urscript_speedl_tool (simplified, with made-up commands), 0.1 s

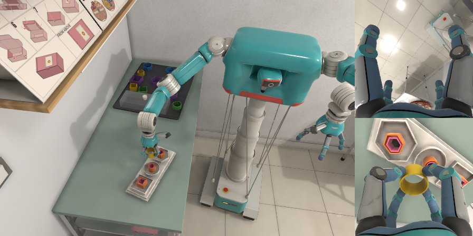R -120 960 759, 1 100 0, -62 1 -78, 40, tips 0 -26 123, 27 0 123, 0 27 122, -27 0 123. L 534 705 605, 0 100 0, -95 0 31, 126, tips 0 73 123, 73 0 123, 0 -73 123, -73 0 123. Base. Camera 1929, 1 69 72, 100 -1 0

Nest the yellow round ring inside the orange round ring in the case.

right: speedl(in_tool([0.074, 0.091, 0.064, 0.00, 0.00, 0.00]), a=5)
right: rq_move(203)
right: set_thumb([0.000, 0.000, 0.000])
right: set_index([0.000, 0.000, 0.000])
right: set_middle([0.000, 0.000, 0.000])
right: set_ring([0.000, 0.000, 0.000])
left: speedl(in_tool([0.000, 0.000, 0.000, 0.00, 0.00, 0.00]), a=5)
left: rq_move(0)
left: set_thumb([0.000, 0.000, 0.000])
left: set_index([0.000, 0.000, 0.000])
left: set_middle([0.000, 0.000, 0.000])
left: set_ring([0.000, 0.000, 0.000])
set_base([0.000, 0.000, 0.00])
